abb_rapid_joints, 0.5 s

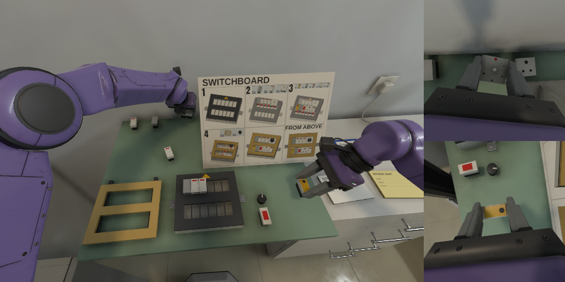R joints 140 102 47 132 81 101 -86, 352 -271 95, 1 50 -87, 100 0 0, 44. L joints 127 -5 23 71 132 31 27, 707 59 90, 57 -10 -81, -18 -98 0, 45. Torso joints 741. Base. Camera 129 -5 553, 65 -4 -76, -6 -100 0
T_ROB_R: MoveAbsJ [140.2,101.8,47.1,132.4,81.1,100.5,-85.9], vmax, fine, tool0;
T_ROB_R: g_MoveTo 43.7;
T_ROB_L: MoveAbsJ [127.3,-4.8,22.8,71.0,131.8,30.7,26.5], vmax, fine, tool0;
T_ROB_L: g_MoveTo 45.2;
Set_torso [740.6];
Set_base [0.0,0.0,0.0];

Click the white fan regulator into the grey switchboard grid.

T_ROB_R: MoveAbsJ [140.1,102.0,47.1,132.5,81.0,100.4,-85.9], vmax, fine, tool0;
T_ROB_R: g_MoveTo 33.8;
T_ROB_L: MoveAbsJ [152.3,-7.8,19.8,104.4,134.6,18.7,45.4], vmax, fine, tool0;
T_ROB_L: g_MoveTo 35.2;
Set_torso [741.6];
